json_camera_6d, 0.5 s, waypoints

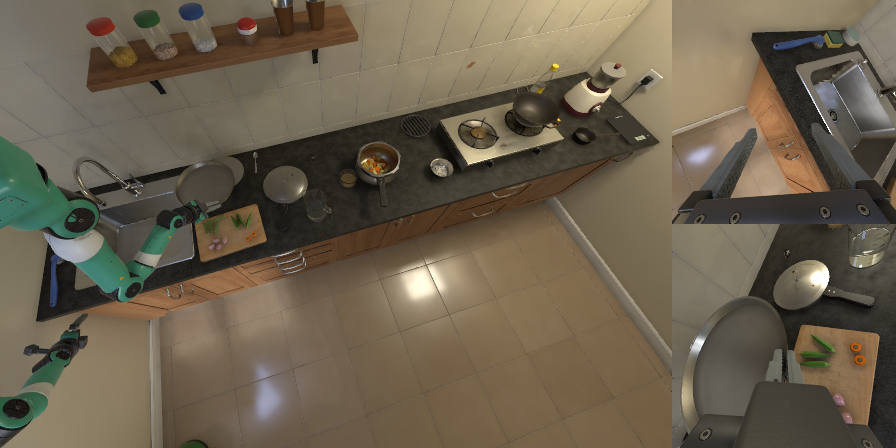R -512 -83 1124, 24 -29 93, 49 86 14, 5. L -961 395 995, -47 -11 88, 13 -99 -5, 80. Base. Camera 1389, 0 -41 -91
{"right": {"position": [-0.512, -0.083, 1.124], "rotation": [0.837, -0.422, -0.347, 0.492, 0.859, 0.143], "gripper": 0.005}, "left": {"position": [-0.961, 0.395, 0.995], "rotation": [-0.875, -0.093, -0.475, 0.132, -0.990, -0.049], "gripper": 0.080}, "base": [0.000, 0.000, 0.000]}

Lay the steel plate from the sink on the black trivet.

{"right": {"position": [-0.512, -0.084, 1.124], "rotation": [0.841, -0.419, -0.342, 0.489, 0.860, 0.148], "gripper": 0.000}, "left": {"position": [-0.961, 0.395, 0.995], "rotation": [-0.878, -0.106, -0.467, 0.144, -0.989, -0.046], "gripper": 0.080}, "base": [-0.028, -0.034, 0.019]}
